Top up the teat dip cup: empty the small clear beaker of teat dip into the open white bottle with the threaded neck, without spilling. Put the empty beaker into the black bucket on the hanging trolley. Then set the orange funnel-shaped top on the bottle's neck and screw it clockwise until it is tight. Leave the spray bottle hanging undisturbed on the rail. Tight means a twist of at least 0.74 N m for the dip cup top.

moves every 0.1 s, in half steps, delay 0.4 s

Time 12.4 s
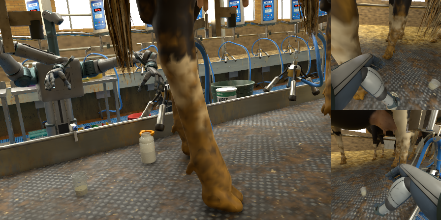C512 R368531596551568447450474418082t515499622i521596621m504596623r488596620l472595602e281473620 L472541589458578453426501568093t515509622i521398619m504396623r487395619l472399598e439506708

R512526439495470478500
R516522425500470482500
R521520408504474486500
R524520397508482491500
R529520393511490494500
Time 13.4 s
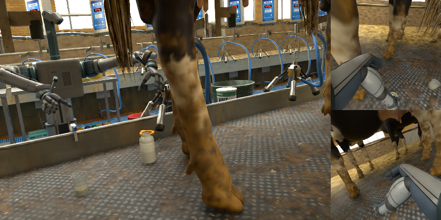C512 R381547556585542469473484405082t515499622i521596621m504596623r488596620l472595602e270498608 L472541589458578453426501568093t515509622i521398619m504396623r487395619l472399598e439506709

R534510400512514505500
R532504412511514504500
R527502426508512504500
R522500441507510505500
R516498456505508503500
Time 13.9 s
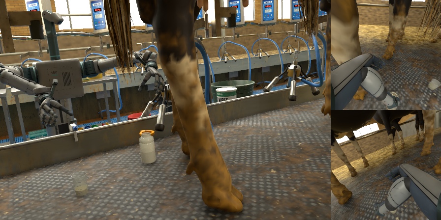C512 R390553529581549468466495406082t515499622i521596621m504596623r488596620l472595602e288503606 L472541589458578453426501568093t515509622i521398619m504396623r487395619l472399598e439506708

R509496477503506500500
R504498492
hold
hold
hold
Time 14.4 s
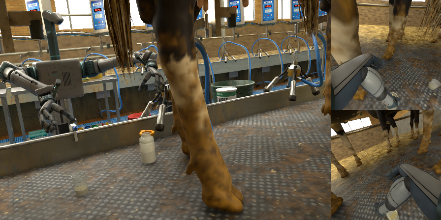C512 R394554515577554466459500409082t515499622i521596621m504596623r488596620l472595602e303508608 L472542589458578453426501568093t515509622i521398619m504396623r487395619l472399598e439506708

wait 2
Re511484507
Re520472512
R500498500e523470515
Re524476514
R499498498e525478515
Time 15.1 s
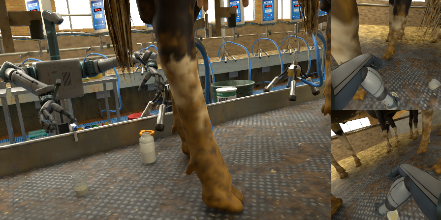C512 R395554514577554465459500409082t515499622i521596621m504596623r488596620l472595602e305507608 L472542589458578453426501568093t515509622i521398619m504396623r487395619l472399598e439506708

Re528478518
Re528482518
Re528486518
R498500501
hold
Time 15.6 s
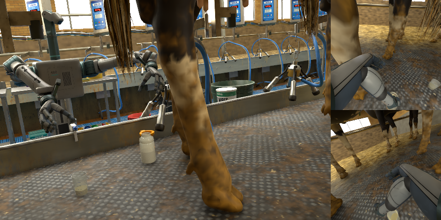C512 R394554514577554465459500409082t515499622i521596621m504596623r488596620l472595602e312500612 L472542589458578453426501568093t515509622i521398619m504396623r487395619l472399598e439506708

hold
hold
hold
L500502500
R500506500 L500506500
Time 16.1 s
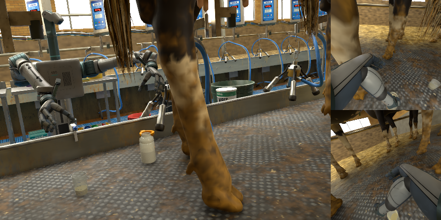C512 R394554515577554465459500409082t515499622i521596621m504596623r488596620l472595602e315498615 L472541589458578453426501568093t515509622i521398619m504396623r487395619l472399598e439506708

R500516500e504516502 L500516500e500518500
R502526499e504528502 L500528500e500532500
R502536499e501536502 L502538499e500540500
R502544499e502540499 L502542499e500540500
R498550501e502544499 L500546500e500540500
R500544500e500542500 L498544501e500540500
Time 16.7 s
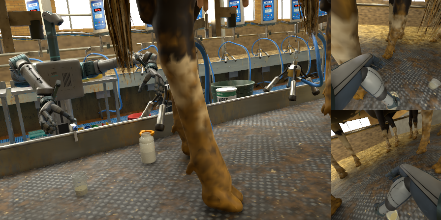C512 R394557515577554465459500409082t515499622i521596621m504596623r488596620l472595602e315502615 L472545589458578453426501568093t515509622i521398619m504396623r487395619l472399598e439510708

R500542500e500542500 L498542501e500542500
R500538500e500540500 L500538500e500540500
R500542500e500542500 L500542500e500542500
R500542500e500542500 L500542500e500542500
R500542500e500542500 L502542499e500542500
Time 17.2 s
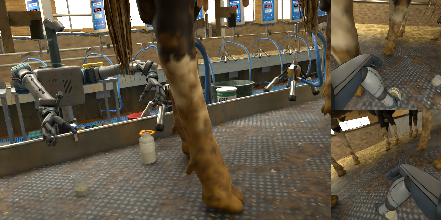C512 R394570514577554465459500409082t515499622i521596621m504596623r488596620l472595602e316513615 L472557589458578453426501568093t515509622i521398619m504396623r487395619l472399598e439521709

R500542500e500542500 L502542499e500542500
R500540500e500540500 L500540500e500540500
R500540500e500540500 L500540500e500540500
R500540500e500540500 L500538500e500540500
R500536500e500536500 L500536500e500536500
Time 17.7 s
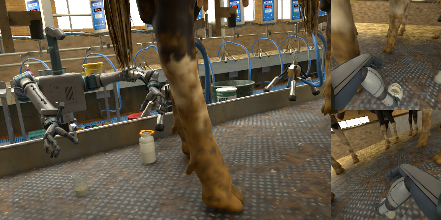C512 R394581514577554465459500409082t515499622i521596621m504596623r488596620l472595602e316525615 L472569589458578453426501568093t515509622i521398619m504396623r487395619l472399598e439532708

R500536500e500536500 L500538500e500536500
R498536501e500536500 L498536501e500538500
R500538500e500538500 L500536500e500540500
R500540500e500542500 L500540500e500540500
R500544500e500544500 L500544500e500542500
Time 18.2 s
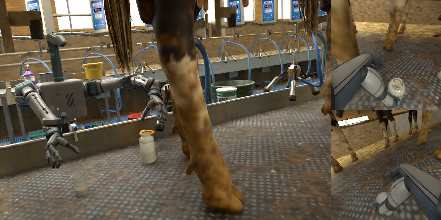C512 R394592514577554465459500409082t515499622i521596621m504596623r488596620l472595602e316535615 L472579589458578453426501568093t515509622i521398619m504396623r487395619l472399598e439543708

R500544500e500544500 L500544500e500544500
R500538500e500542500 L500540500e500544500
R500528500e498534501 L500528500e500538500
R500518500e498522501 L500518500e500524500
R500508500 Le500512500
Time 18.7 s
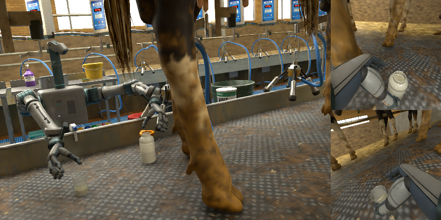C512 R394603514577554465459500409082t515499622i521596621m504596623r488596620l472595602e316547615 L472591589458578453426501568093t515509622i521398619m504396623r487395619l472399598e439554709

R500502500
hold
hold
R511514494499502498500 L487512485
R522526489498504494500t500505500i500495501m500495500r500496500l501496502 L477520469t500495500i500503501m500505500r500505500l500502502
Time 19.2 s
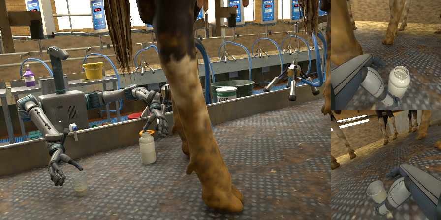C512 R394607514577554465459500409082t515499622i521596621m504596623r488596620l472595602e315552615 L472595589458578453426501568093t515509622i521398619m504396623r487395619l472399598e439560709

R530532486498504494500 L475528463501500502500
R529526484498502494500m500495500r500496500 L476532468t500495500m500505500r500505500
R525520490t500502500i500499500m500498500r500497500l500498501 L481530477l500502501
R519516492499502498500t500507500i500497501m500497500 L485524484i500502501
Rt500501500i500498500m500499500 L494514492i500503501
Ri500499500 L497506497i500502501
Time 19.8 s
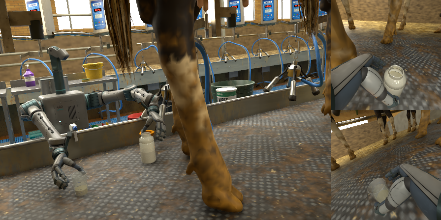C512 R399612512578551463457500410074t515503622i521591622m504592623r488593620l472592603e320563615 L468599583458578454426500568089t515504622i521400620m504400623r488400620l472401600e437561703

Ri500501500
R500500500t500503500i500495500m500495500r500496500l500496501 Lt500495500i500502501m500505500r500505500
Ri500495500 L500500500i500504501
Rt500504500i500495500m500495500r500496500l500497501 Lt500495500i500504501m500505500
Rt500503500i500495500m500495500r500496500l500501500 Lt500496500i500505501m500505500r500504500
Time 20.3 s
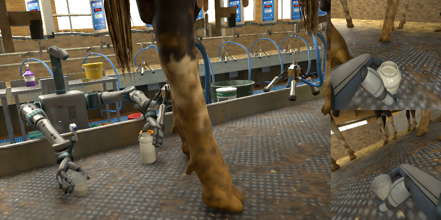C512 R402615510578550462456500410069t515506622i521589623m504590623r488591620l472591604e322571616 L465604580458578453426500568086t515503622i521403621m504402623r488402620l472403601e436562701

Ri500494500m500495500r500496500l500501500 Lt500496500i500505501m500505500r500505500
Rt500502500i500494500m500495500r500496500l500498501 Li500499500m500505500
Rt500503500i500494500m500495500r500495500l500496501 Lt500497500i500498500m500505500r500504500l500497499
Rt500503500i500495500m500495500r500495500l500496501 Lt500497500m500505500r500505500
Rt500504500i500500501m500495500r500495500l500496501 Lm499500500
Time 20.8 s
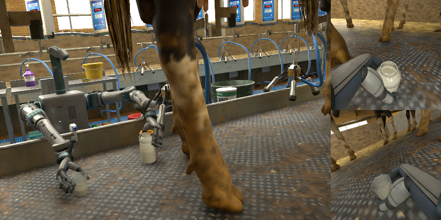C512 R402615510578550462456500410058t515510622i521582623m504583623r488585620l472588605e323571616 L465603580458578453426501568074t515497622i521408622m504409623r488408620l472403601e436562701

Rt500499500i500501500m500495500r500495500l500499500 Lt500501500i500501500r500502500
Rt500502500i500498500m500499500r500492500l500495501 Lt500496500i500504501m500502500
Rt500508499i500494499m500498499l500490502 Lt500490500i500506501m501504500
Rt501514498i500492499m500498499 Lt500487499i500507501
Rt501515497m500496499 Lm500504500
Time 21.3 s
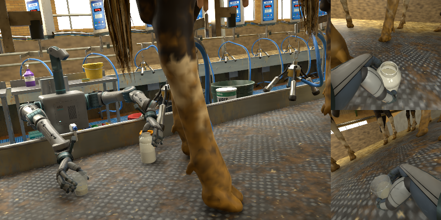C512 R402615510578550462456500410050t515513622i521578624m504577623r488578620l472583606e323571616 L465603580458578453426501568070t515494622i521406622m504412623r488415620l472400599e436562701

Rt500516497i500491499m500494499r500497499l501497500 Lt500487499i500507501m500507499r500502500
Li499508501
Lr500502500
hold
hold
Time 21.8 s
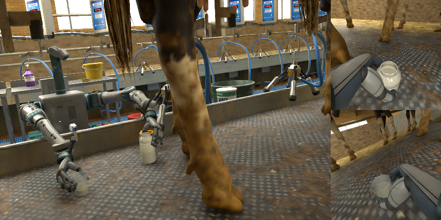C512 R402615510578550462456500410047t516514622i521577623m504576623r488573620l472573608e323571616 L465604580458578453426500568066t515492622i521409622m504412623r488415620l472400599e436562701

R500498500 L500498500
R500488500e500490500 L500490500e500492503
R500476500e500476500 L500476500e503478503
R498462501e500464500 L498460501e501462502
R498456501e500456500 L498450501t502486499i500506501e500454503
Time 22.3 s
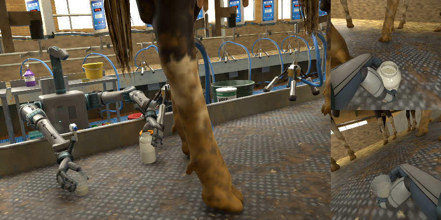C512 R402615510578550462456500410047t515514622i521576623m504576623r487572619l473571608e323571616 L465603580458578453426500568066t515492622i521410622m504413623r488416620l472400599e436562701

R497448500e499450498 L500444500e500450503
R500442500e499442498 L500440500e498446501
R498446501e499448498 L500446503e500450503
R501450502e500454500 L500450500e501454502
R500456500e500458500 L500456500e500456500
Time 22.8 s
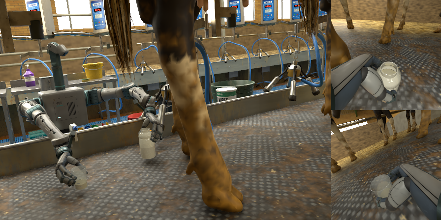C512 R402606510578550462456500410047t515514622i521576623m504576623r487572619l473571608e322561616 L465595580458578453426500568066t515493622i521410623m504413623r488416620l472400599e436552701

R500460500e500458500 L500458500e500456500
R500456500e500456500 L500454500e501454502
R500450500e500452500 L500450500e501452502
R498456501e500454500 L498454501e501456502
R498456501e500454500 L500454500e501454502
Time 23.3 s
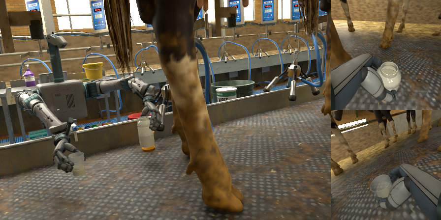C512 R402592510578550462456500410047t515514622i521576623m504576623r487572619l473571608e322548616 L465581580458578453426500568066t515493622i521410623m504413623r488416620l472400599e436540701

R501456502e500456500 L501454502e501454502
R500452500e500454500 L500452500e501454502
R498458501e500458500 L498456501t503486499m500505500e501456502
R500464500e501464502 L500464500e501458502
R500478500e501478502 L501476502e500470503
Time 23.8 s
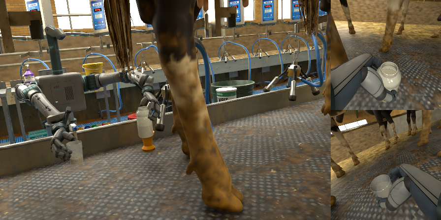C512 R402580510578550462456500410047t515514622i521576623m504576623r487572619l473571608e322535616 L465569580458578453426500568066t515493622i521410623m504413623r488416620l472400599e436527701

R500492500e500492500
Rt499515497r500498500e500498500 L500498500
hold
hold
hold
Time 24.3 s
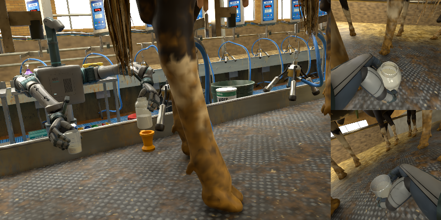C512 R402571511578550462456500410047t515514622i521576623m504576623r487572619l473571608e322528616 L465560580458578453426501568066t516493622i521410623m504414623r488417620l472400599e436519701

R505498509500494503500 L488502510498502501500
R512502518499490506500 L477510519498506501500
R517502527499486508500 L467514529500510500500
R522502533500484510500 L462518536499514498500t500485499
R523504538499480511500 L455522540499516498500
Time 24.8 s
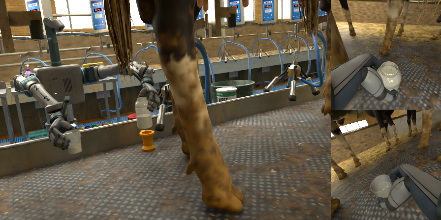C512 R402571511578550462456500410047t515514622i521576623m504576623r487573620l473571608e322527616 L465560580458578453426501568066t516493622i521410623m504414623r488417620l472400599e437518702

R528506547500476513500 L449528545500518500500
R531508557499474514500 L442530550500520500500
R533508566499472514500 L436536555500522500500e513520554
R535512575499468514500 L433540557500522500500e510522554
R535514577497466513500 L435544556500522500500e508526548
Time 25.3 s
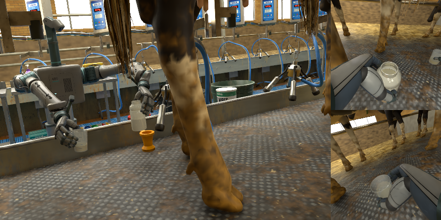C512 R408573520578557474472496404047t515514622i521576623m504576623r487573620l473571608e322520616 L454566589453578458435501576066t515493622i521410623m503413623r488417620l472400599e441519714

R533518584496466511500 L436546555501522502500
R532518590495466509500 L438550553501520502500
R528516594495466507500 L447554543500516500500t503485499i501505501
R523512598494464505500 L460562533500512500500
R514510599493464504500 L475564523
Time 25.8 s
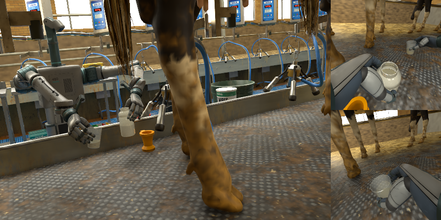C512 R418577540575566495501492400047t515514622i521576623m504576623r487573620l473571608e319513616 L437578604446578468451501587066t515493622i521410623m503413623r488416620l472400599e443524728

R506506599491466502500 L486560511501504502500
R500502598490466500500 L492552506
R496500593490468498500 L497542503
R493500583492472496500 L498530501
R491500574492474496500 L500522503
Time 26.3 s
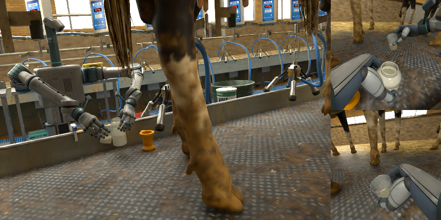C512 R424580566569571513532486406047t515514622i521576623m504576623r487573620l473571608e310512611 L426594614442578475461501592066t516493622i522410623m504413623r488417620l472400599e444530732

R491498564493478498500 L500512500
R492498556495480497500
R493498545495484497500
R494500536496488498500
R497500518
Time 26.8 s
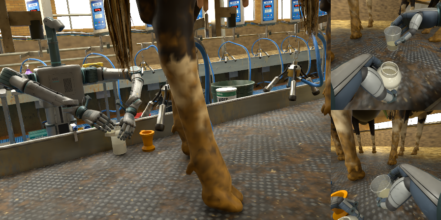C512 R423580590566571524555476420047t515514622i521576623m504576623r487573620l473571608e300515607 L425604615442577476462500592066t516493622i522410623m504414623r488417620l472400599e443533730

R499498506500496500500
hold
R500500500
hold
R501506504488502502500 L501500502
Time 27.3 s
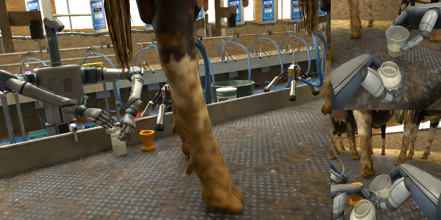C512 R421579599564571528563472427047t515514622i521576623m504576623r487573620l473571608e297517606 L425604615442577476462500592066t516493622i522410623m504413623r488417620l472400599e443533730

R502510506477502503500 L501502502
R503510510470500504500
R503510510465500505500 L500504500
R503508513464500506500t501515497i499490499r501497499
R503508513464500506500 L498504501
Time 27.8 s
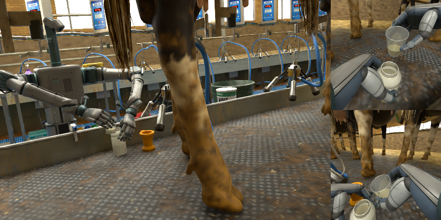C512 R422580599564573524563469429047t515514622i521576623m504576623r487573620l473572608e298516606 L425604615442577476462500592066t516493622i522410623m504413623r488417620l472400599e443534730

R503504510465500505500
R502502509467500507500
R502498509471500506500 Lt500486499i499505501
R501498507477500503500
R500498503487500503500
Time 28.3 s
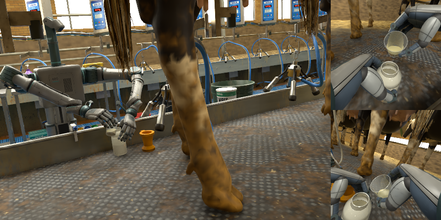C512 R422583602560580500565451442047t515514622i521576623m504576623r488572619l473572608e305511610 L425604615442577475462501592066t517493622i522410623m504414623r488417620l472400599e443534730

R500498500r500499500
hold
hold
hold
R504504505493500501500
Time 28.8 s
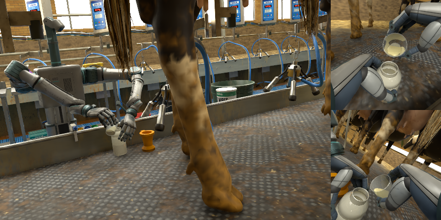C512 R423583603556581483567443453047t515514622i521576623m504576623r488572619l473572608e310507612 L425604615442577475462501592066t516493622i521410623m504414623r488417620l472400599e443534730

R506508511486500501500
R505508512481500502500
R505506509484500503500
R502502506487500503500
R501502504487500503500
